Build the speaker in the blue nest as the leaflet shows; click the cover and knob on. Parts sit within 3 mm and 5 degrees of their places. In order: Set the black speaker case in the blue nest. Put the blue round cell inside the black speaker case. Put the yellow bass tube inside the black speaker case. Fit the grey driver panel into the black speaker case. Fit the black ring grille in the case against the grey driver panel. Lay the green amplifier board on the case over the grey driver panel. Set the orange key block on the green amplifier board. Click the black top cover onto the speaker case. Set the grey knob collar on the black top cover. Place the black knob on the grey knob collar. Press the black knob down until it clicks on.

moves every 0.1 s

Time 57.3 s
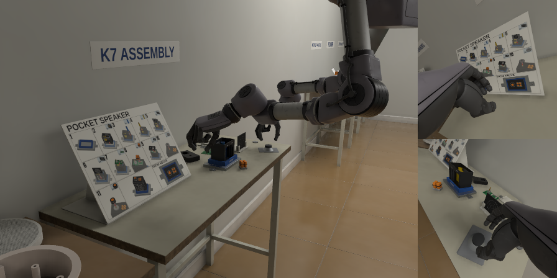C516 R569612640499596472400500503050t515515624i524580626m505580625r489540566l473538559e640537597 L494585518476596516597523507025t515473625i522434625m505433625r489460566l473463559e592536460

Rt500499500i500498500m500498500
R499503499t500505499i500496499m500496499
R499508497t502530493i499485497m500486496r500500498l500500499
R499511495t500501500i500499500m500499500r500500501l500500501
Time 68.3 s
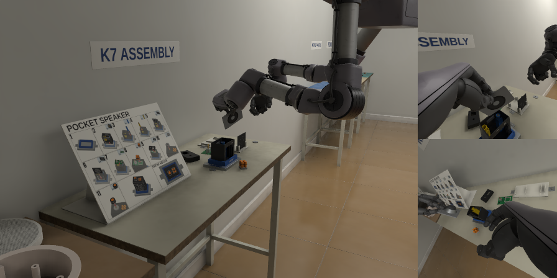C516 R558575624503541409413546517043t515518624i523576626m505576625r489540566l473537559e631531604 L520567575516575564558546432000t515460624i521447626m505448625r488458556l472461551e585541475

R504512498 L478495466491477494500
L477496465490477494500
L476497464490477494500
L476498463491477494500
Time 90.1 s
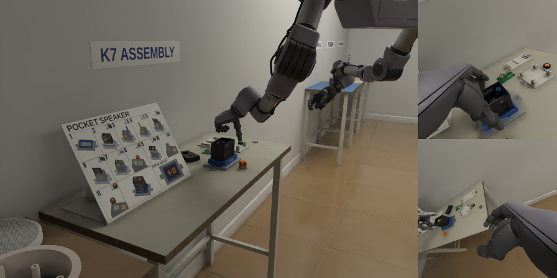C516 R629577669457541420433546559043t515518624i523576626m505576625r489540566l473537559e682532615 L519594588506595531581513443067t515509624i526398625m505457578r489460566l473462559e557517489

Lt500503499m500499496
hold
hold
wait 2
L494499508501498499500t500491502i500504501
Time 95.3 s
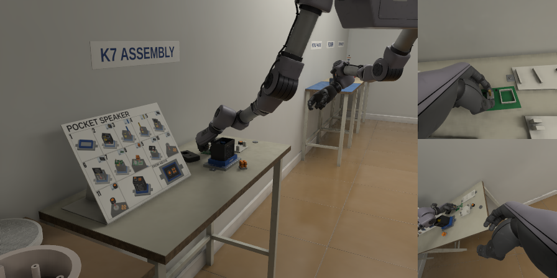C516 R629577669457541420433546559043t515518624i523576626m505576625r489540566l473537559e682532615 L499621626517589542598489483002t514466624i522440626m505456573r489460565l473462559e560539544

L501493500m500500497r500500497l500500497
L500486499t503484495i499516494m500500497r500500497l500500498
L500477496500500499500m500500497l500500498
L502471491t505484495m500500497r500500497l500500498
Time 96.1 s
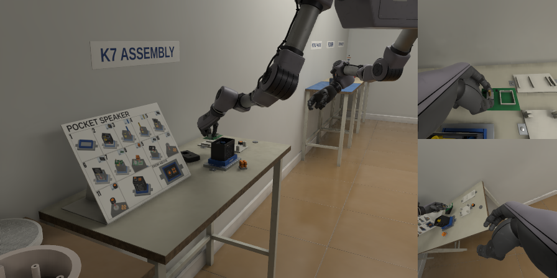C516 R629577669457541420433546559043t515518624i523576626m505576625r489540566l473537559e682532616 L502600615522588542597484483001t513465624i522441625m505456566r488459558l473461553e554533520

L515473451500501493500
L515479450500501493500
L514489456501501494500i499517493m500499499r500499499l500499499
L513497460501501494500
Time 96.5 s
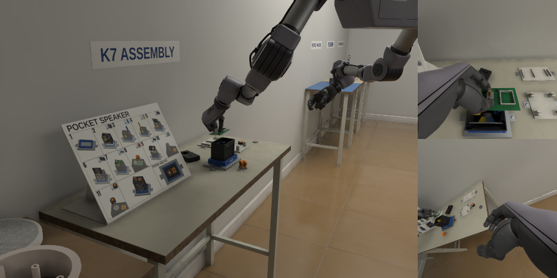C516 R629577669457541420433546559043t515518624i523576626m505576625r489540566l473537559e682532616 L509591595530586542595476481001t513465624i522441625m505456564r488458556l472461552e543514497

L509506470501500495500
L505509482500500497500
L502508491500500498500
hold
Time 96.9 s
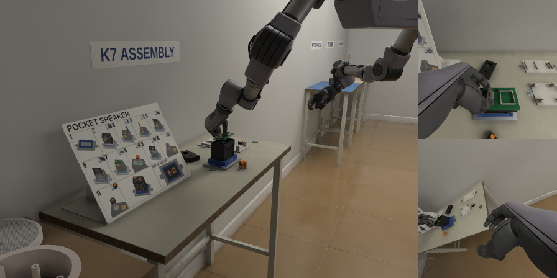C516 R630577669457541420433546559043t515518624i523576626m505576625r489540566l473537559e682532615 L512593586534584543594471481002t513465624i522441625m505455563r488458556l472460551e541508491

hold
hold
hold
hold
L501501500500500499500
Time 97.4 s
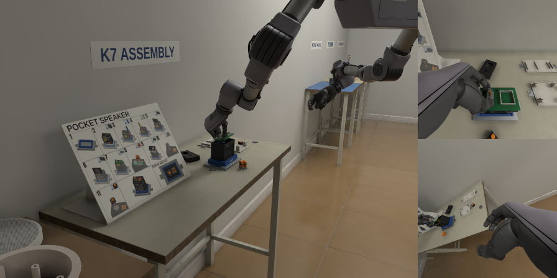C516 R629577669457541420433546559043t515518624i523576626m505576625r489540566l473537559e682532615 L512594586534584543594471481002t513465624i522441625m505455563r488458556l472460551e541508491

L501502500501499498500
L501503501501498497500
L500503501t506484495r500499500
L500505500
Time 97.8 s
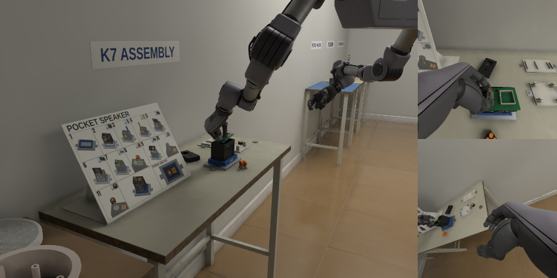C516 R629577669457541420433546559043t515518624i523576626m505576625r489540566l473537559e682532615 L512595586536582544593468483002t514465624i522441625m505455563r488457556l472460551e542509492

L500506500
L499505499
L497502499501500501500
L495501498
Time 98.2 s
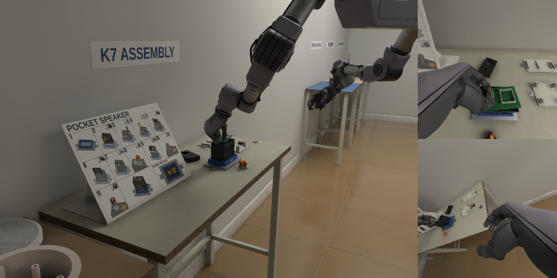C516 R629577669457541420433546559043t515518624i523576626m505576625r489540566l473537559e682532615 L511597586536582545593469482002t515465624i522441625m505455563r488457556l472460551e543510492

L496501498501500502500
L498501499502500504500
L501502498502500506500
L502502498503500507500
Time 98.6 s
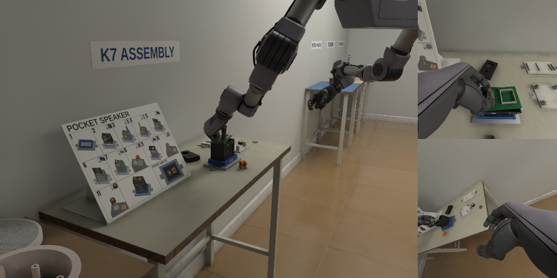C516 R630577669457541420433546559043t515518624i523576626m505576625r489540566l473537559e682532615 L511597585531583547595475481002t515466624i521441625m505455563r488457556l472460551e545511492

L502502499503500508500
L502502500500500506500
L502502500496499504500
L502502501495500503500t503483494
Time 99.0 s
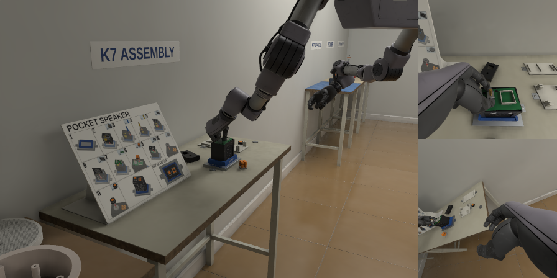C516 R629577669457541420433546559043t515518624i523576626m505576625r489540566l473537559e682532615 L512598585524586546597483482002t515465624i522441625m505455563r488457556l472460551e550514491

L502502501495500503500
L501503501496500502500
L501504500
L501504500
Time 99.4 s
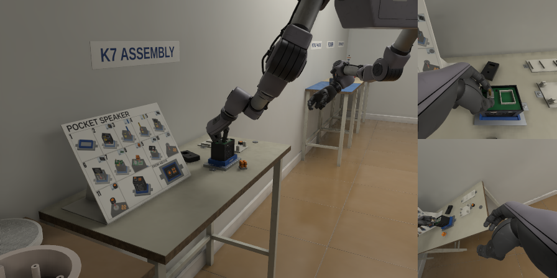C516 R629577669457541420433546559043t515518624i523576626m505576625r489540566l473537559e682532615 L512599585522588541597484482002t514465624i522440626m505455563r488457556l472460551e552517492

L501503501
hold
hold
hold
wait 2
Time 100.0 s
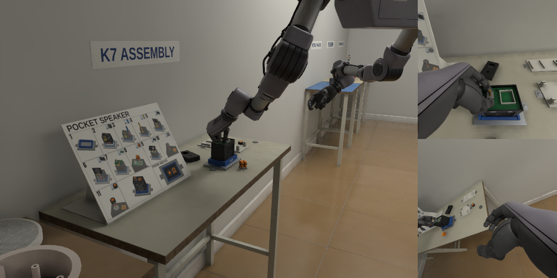C516 R629577669457541420433546559043t515518624i523576626m505576625r489540566l473537559e682532615 L512600586522588542597484482002t514465624i522441625m505455563r488457556l472460551e553518493

L501501501
hold
hold
hold
Lt502492498i499509497
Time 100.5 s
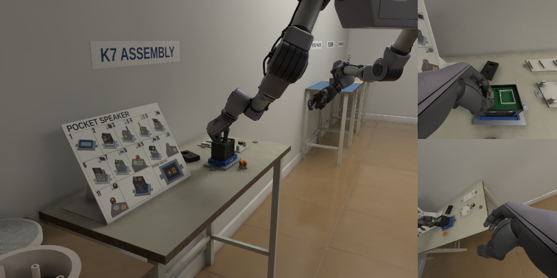C516 R629577669457541420433546559043t515518624i523576626m505576625r489540566l473537559e682532615 L512600586522588542597484482002t514465624i522441625m505455563r488457556l472460551e553518493

Lt500499500i500501500
Lt500501500i500499500
hold
Lt501500500i500499500
Lt501501500i500499500
Lt501505500i501495500m500500501
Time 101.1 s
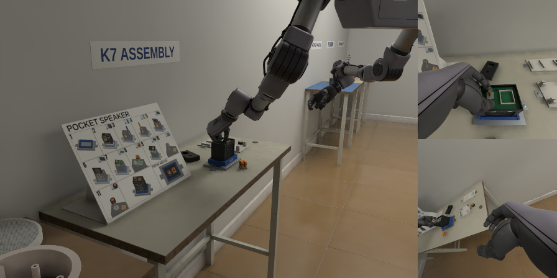C516 R629577669457541420433546559043t515518624i523576626m505576625r489540566l473537559e682532615 L512600586522588542597484482005t514467624i522438626m505455563r488457556l472460551e553518493

Lt501507500i501494500m500501505r500502504l500501504
Lt501505500i501496500m500500506r500503507l501502505
Li500499500m500500506l501502506
L500496500m500500506r500501505l500501504
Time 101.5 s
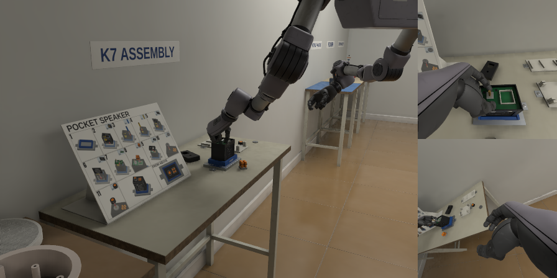C516 R629577669457541420433546559043t515518624i523576626m505576625r489540566l473537559e682532615 L512600586522588542597484482012t515472624i522434626m505456569r489460562l473462556e553518493

L500489500r500500504l500500503
L500482499500499500500m500501503
L500478499l500500501
L504475497500497500500m500500501
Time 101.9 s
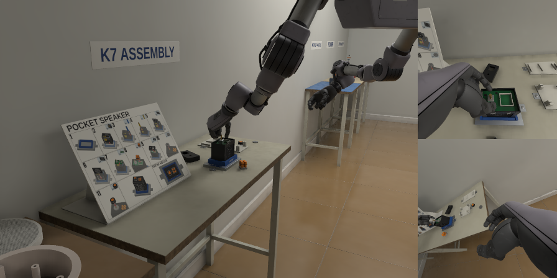C516 R629577669457541420433546559043t515518624i523576626m505576625r489540566l473537559e682532615 L512593586522588542597484483013t515473624i522434626m505457574r489460566l473462559e548513490

L509472494500493501500
L516476490500489501500
L522487485500485501500
L527502481500481502500
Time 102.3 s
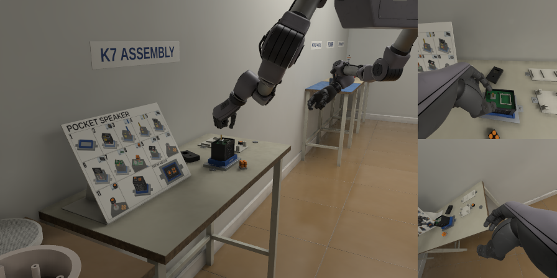C516 R629577669457541420433546559043t515518624i523576626m505576625r489540566l473537559e682532615 L518584582514589544599485498013t515473624i522434626m505456574r489460566l473462559e550508485

L532517479500479502500
L533530481500479502500
L531540482499479502500
L525543487499482502500
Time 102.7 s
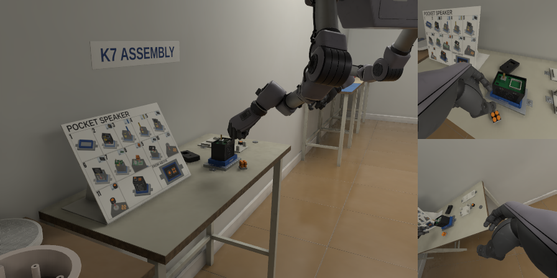C516 R630577669457541420433546559043t515518624i523576626m505576625r489540566l473537559e682532615 L530595573497589546595489528013t515473624i522434626m505456574r489460566l473462559e583522487

L519542493500486501500
L512536497500491501500
L506528500500494500500
L502518501
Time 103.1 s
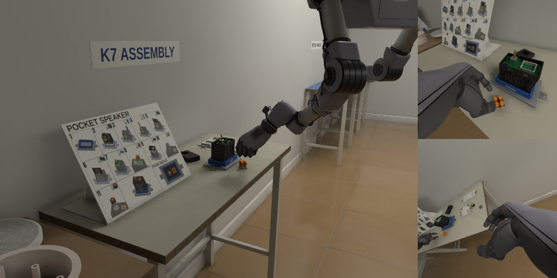C516 R630577669457541420433546559043t515518624i523576626m505576625r489540566l473537559e682532615 L536610572489589544590490542013t515473624i522434626m505456574r489460566l473462559e594528496

L501508501500499500500
L500502500
hold
hold
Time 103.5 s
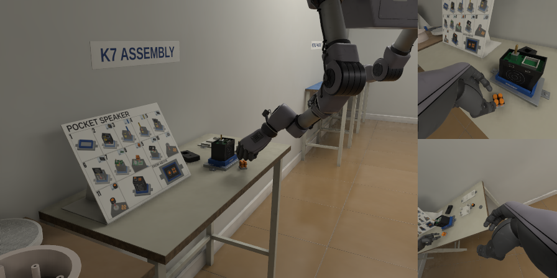C516 R629577669457541420433546559043t515518624i523576626m505576625r489540566l473537559e682532615 L536612572488589544590490543013t515473624i522434626m505456574r489460566l473462559e594529497

hold
L500505503500498500500t500502500i500498500
L499511506500497500500t500505500i501495500
L499515508t500505500
